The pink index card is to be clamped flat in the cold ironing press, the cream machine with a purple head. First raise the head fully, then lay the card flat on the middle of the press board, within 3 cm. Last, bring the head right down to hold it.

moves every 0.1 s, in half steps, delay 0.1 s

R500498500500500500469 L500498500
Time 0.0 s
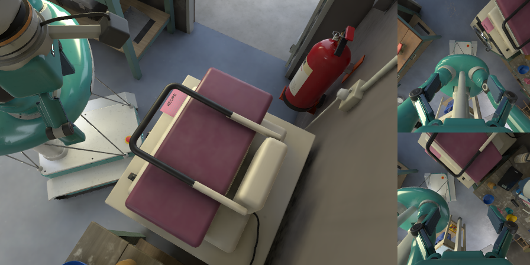C569 R457585291500600500529500404096e391551302 L433571394500600500529500404096e381549428

R502510510497498499500
R504528526490494497500
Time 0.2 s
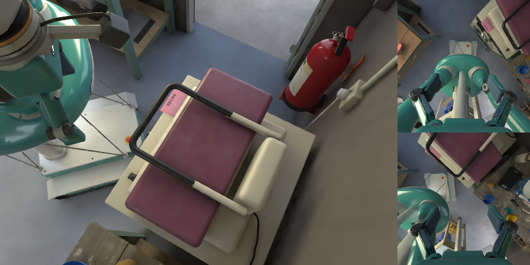C569 R457585292500600500529500404096e391551302 L433571394500600500529500404096e381549428

R504548544485490495500
R506562555481486494500
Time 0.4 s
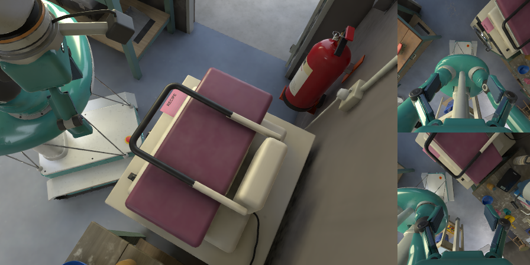C569 R458590295501600495532495405078e389551302 L433571394500600500529500404096e382549428

R506568562478486493500
R507572564479486491500
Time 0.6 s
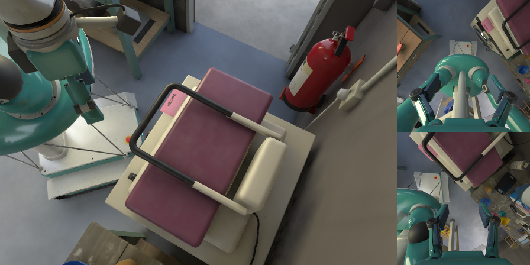C569 R459598302504599487537486408065e387552301 L433571394500600500529500404096e382549428

R507572564480484493500
R507570564480484493500
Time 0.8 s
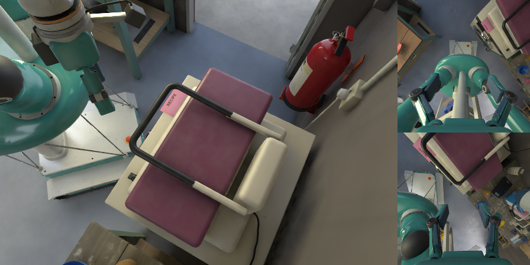C569 R460606309508597479541477412065e386552299 L433571394500600500529500404096e382549428

R509570563480486493500
R509570563480486493500
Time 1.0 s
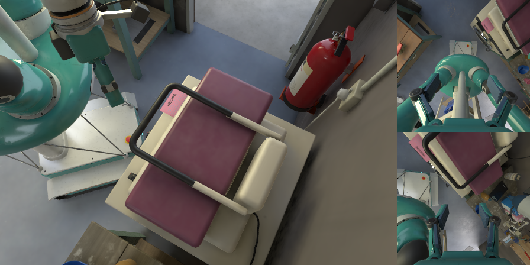C569 R461614316512595471546469417065e389552299 L433571394500600500529500404096e382549428

R509572563478484493500
R507572564478484493500
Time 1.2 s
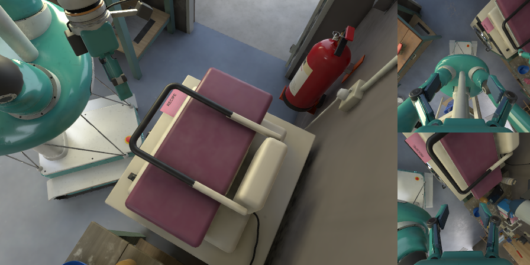C569 R462622323517592464549461422065e395552301 L433571394500600500529500404096e382549428

R507570564480486493500
R509570563480486493500
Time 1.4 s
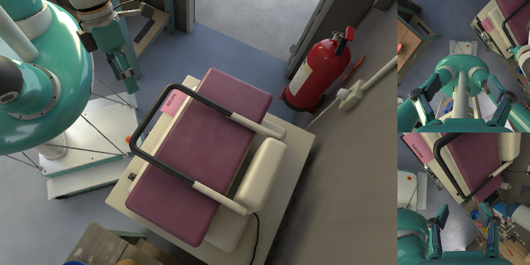C569 R463630330521588457553453429065e402551306 L433571394500600500529500404096e381549428

R511574556478484493500
R516578547477482491500
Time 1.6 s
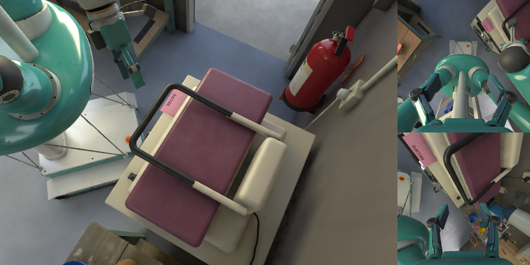C569 R464639337526583451555446437065e411551314 L433571394500600500529500404096e381549428

R526576522477482491500
R533574492476482492500
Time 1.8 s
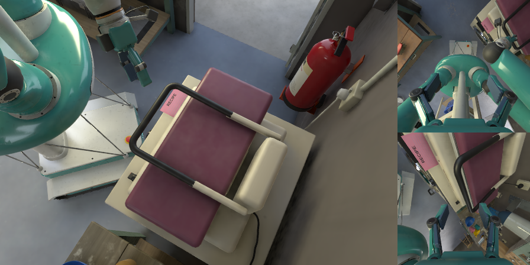C569 R466648342533577446557438446065e420552324 L433571394500600500529500404096e381549428

R537564469478484493500
R534548459483486494500
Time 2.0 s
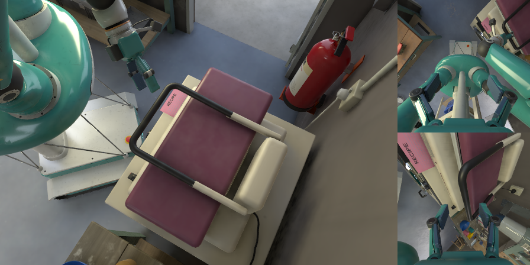C569 R470656340538571441559432456065e429556333 L433571394500600500529500404096e381549428

R527534460485490495500
R519524467490492495500
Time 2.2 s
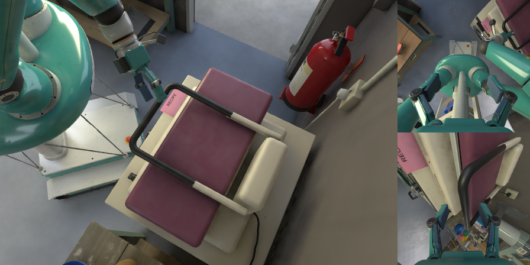C569 R474661335542566438559428464065e435560335 L434571394500600500529500404096e381549428

R512512481494496496500
R503502492
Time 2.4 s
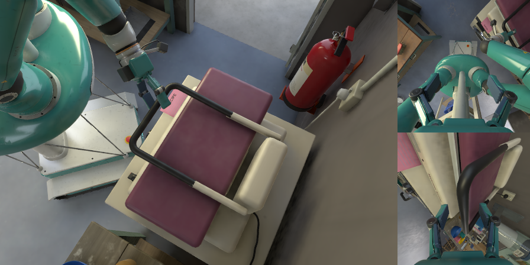C569 R476664332545564437559426468065e439563336 L434571394500600500529500404096e381549428

hold
hold
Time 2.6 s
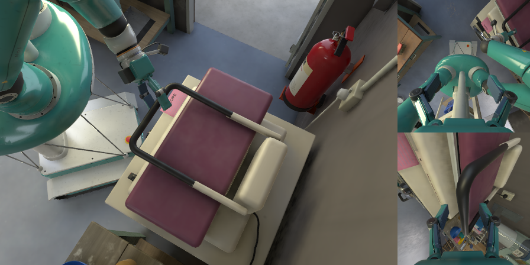C569 R476664332545563437559426468065e440564336 L434571394500600500529500404096e381549428

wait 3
R499496498
hold
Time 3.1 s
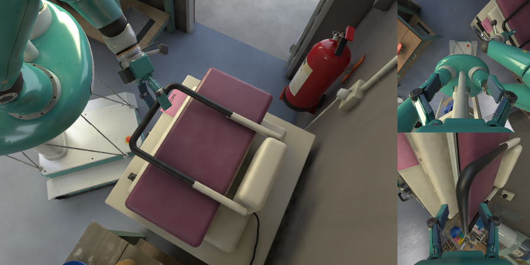C569 R476664332545563437559426468065e440564336 L433571394500600500529500404096e382549428

R499496498
hold
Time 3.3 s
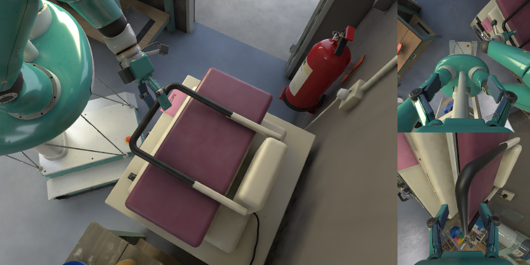C569 R476664332545563437559426468065e440564335 L433571394500600500529500404096e382549428

hold
R500498500500500500460
R500498500500500500460
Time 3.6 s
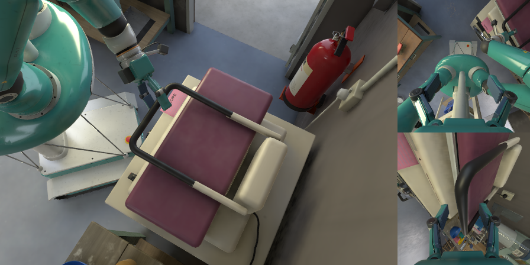C569 R476664331545563437559426468065e440563335 L433571394500600500529500404096e382549428

R500498500500500500460
R498498501500500500460
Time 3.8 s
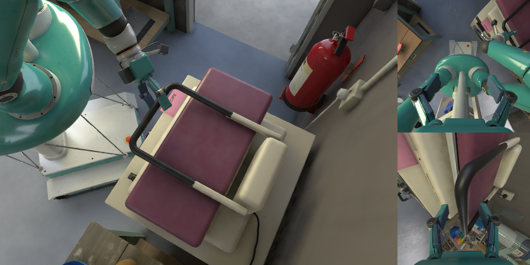C569 R476664332545563437559426468063e440563335 L433571394500600500529500404096e382549428

R498498501500500500460
R500496500500500500461
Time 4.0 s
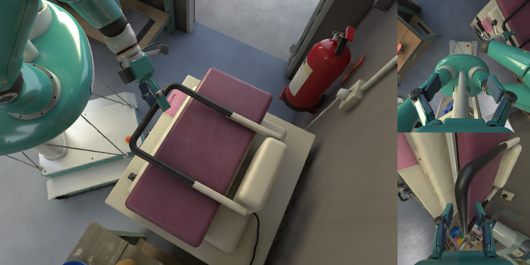C569 R476664332545563437559426468040e440564335 L433571394500600500529500404096e382549428

R500496500
hold
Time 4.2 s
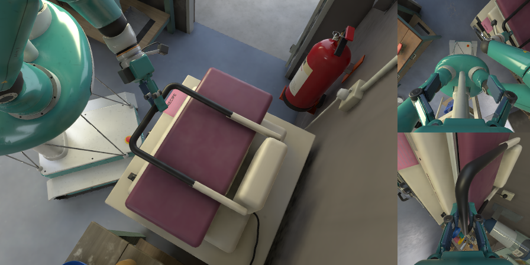C569 R476664332545563437559426468019e440564335 L433571394500600500529500404096e382549428

R500494500
R502482499
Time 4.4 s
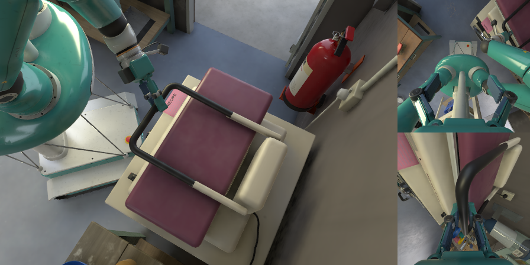C569 R476664332545563437559426468018e440564335 L433571394500600500529500404096e382549428

R502468499
R504456499
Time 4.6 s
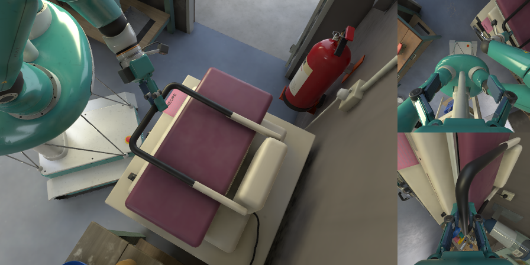C569 R476664332545563437559426468018e439563335 L434571394500600500529500404096e382549428

R507446497
R511434496
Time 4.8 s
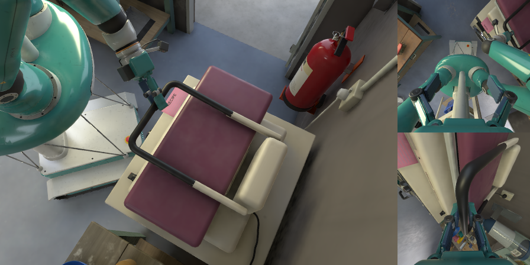C569 R476660332544564437560427468018e436561333 L434571394500600500529500404096e382549428

R516422492
R524412489
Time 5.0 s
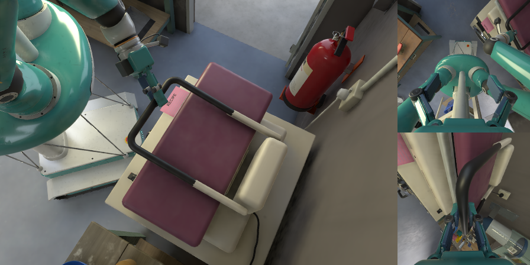C569 R477654331544564437560427468018e432558329 L433571394500600500529500404096e382549428

R530406484
R536406482
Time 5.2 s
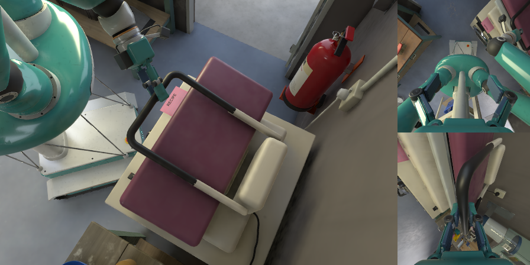C569 R478645330544565438561427468018e426555325 L433571394500600500529500404096e382549428

R543408477
R548412475
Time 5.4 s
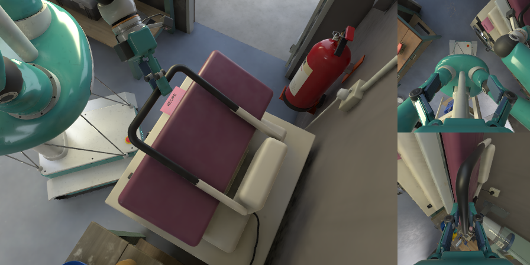C569 R481635329544565438561427468018e421553320 L433571394500600500529500404096e382549428

R554416473
R559418469
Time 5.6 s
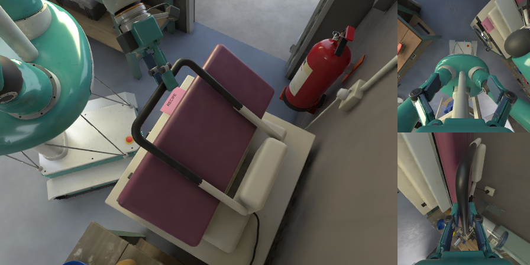C569 R486626326544565438560427467018e418552317 L433571394500600500529500404096e382549428

R561422468
R557434470 L502498499
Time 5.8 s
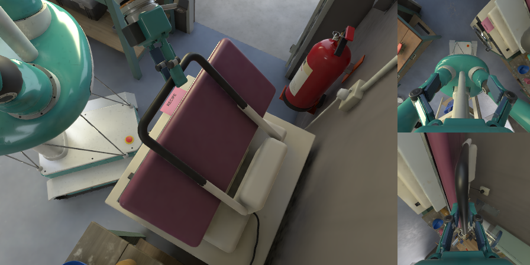C569 R491617323544565438560427467018e416552315 L433571394501600500529500404096e382549428

R549448473
R539462479
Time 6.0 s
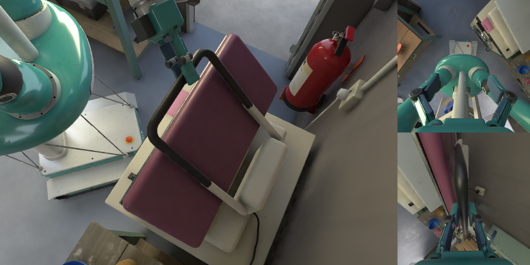C569 R497610320544565438560427467018e417552315 L433571394500600500529500404096e381549428

R530472484
R518484491
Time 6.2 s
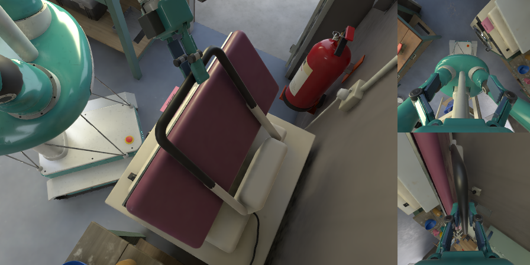C569 R501606318544565438560427467018e418553314 L433571394501600500529500404096e381549428

R512490493
hold
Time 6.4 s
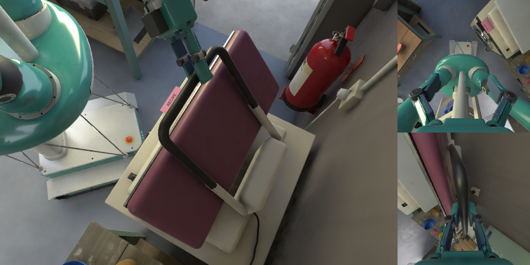C569 R502606318544565438560427467018e418553315 L433571394501600500529500404096e381549428

hold
R512490493498500494532
hold
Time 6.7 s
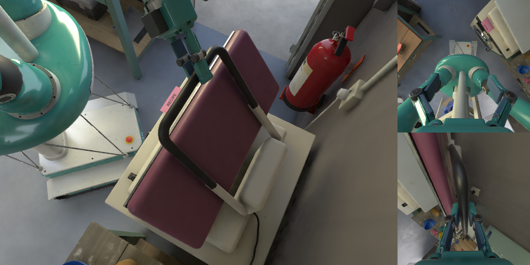C569 R502606318544564438560427468018e418553315 L433571394501600500529500404096e381549428

hold
hold
